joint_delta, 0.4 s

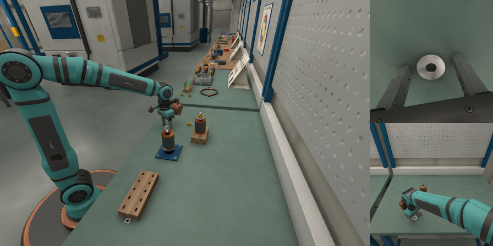R joints -58 -2 118 0 64 -7, 349 457 14, 0 0 -100, -91 42 0, 60. Camera 829 -254 555, -38 76 -52, 90 43 -3

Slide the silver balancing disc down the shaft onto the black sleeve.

R501501500500500499470
